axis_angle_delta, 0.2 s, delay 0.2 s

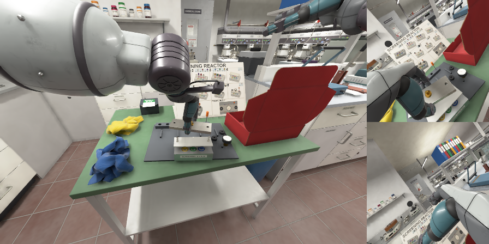R 651 -363 452, 78 57 -26, 62 -75 24, 119, tips 21 -14 152, 30 130 154, 6 130 155. L 635 -112 154, 5 -3 -100, -91 40 -6, 49, tips 21 -23 153, 33 -93 154, 9 -93 154. Camera 265 -17 405, 83 -16 -54, -19 -98 0

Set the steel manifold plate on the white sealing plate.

right position: -0.1 0.0 0.0; rotation: 0.23 -0.64 0.73 0.1
left position: -0.8 -1.2 -3.4; rotation: -0.04 0.04 1.00 12.7; gripper: 3.4; thumb: 0.4 -3.9 -1.1; index: -0.2 1.9 -0.4; middle: -0.1 1.7 -0.5
